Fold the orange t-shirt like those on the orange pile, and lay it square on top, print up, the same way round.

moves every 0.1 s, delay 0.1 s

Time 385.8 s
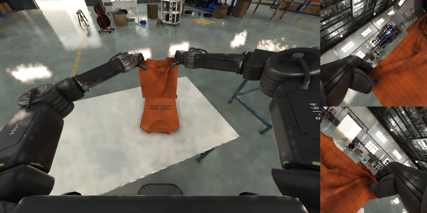C550 R525581406491585552484447584000t522541601i516554606m503547604r489543603l477544592e578538305 L473583403508585552487552416001t514459600i519445607m504448606r489455602l476455592e417561302 E500550

R502501524505500501500 L501502523506500499500
R501501520505501501500 L501501520505499499500
R500501517 L501501517504499499500r500501500
R501501514504500501500 L501501514
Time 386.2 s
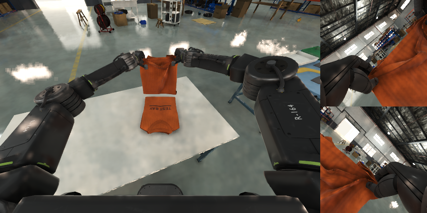C550 R526582416489582556485443580000t522541601i516554606m503547604r489543603l477544592e571543308 L473584412509582557488558419001t514459600i519445607m504448606r489455602l476455592e424562305 E500550

R501501508 L501501508503500500500
L501500503502500500500
hold
R500499497
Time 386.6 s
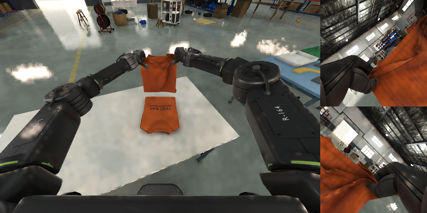C550 R526583421489580559485440579000t522541601i516554607m503547604r489543603l477544592e566547309 L473585416509580559488560421001t514459600i519445607m504448606r489456603l476455592e429563306 E500550

hold
hold
hold
L500499497
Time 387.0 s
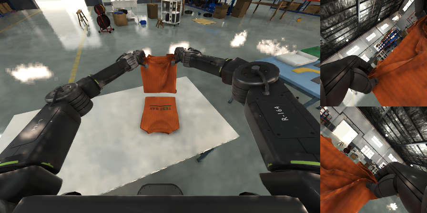C550 R526583421489580559485440578000t522541601i516554607m503547604r489543603l477544592e566547309 L473585417509580559488560421001t514459600i519445607m504448606r489456603l476455592e429563306 E500550

R501499496
L500498496
hold
R500499497
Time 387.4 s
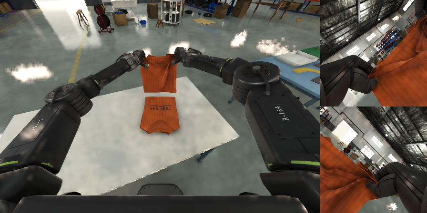C550 R526583421489580559485440578000t522541601i516554607m503547604r489543603l477544592e567547309 L473585416509580559488560421001t514459600i519445607m504448606r489456603l476455592e428563306 E500550

L500499498
hold
hold
hold
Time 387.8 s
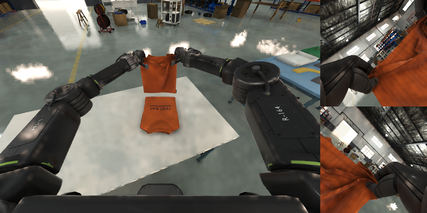C550 R526583421489580559485440578000t522541601i516554607m503547604r489543603l477544592e566547309 L473585416509580559488560421001t514459600i519445607m504448606r489456603l476455592e428563306 E500550

hold
R500504496500501500500 L500504497
R501510494 L500509496
R501514494 L501514496
R501514494e499509500 L501514496
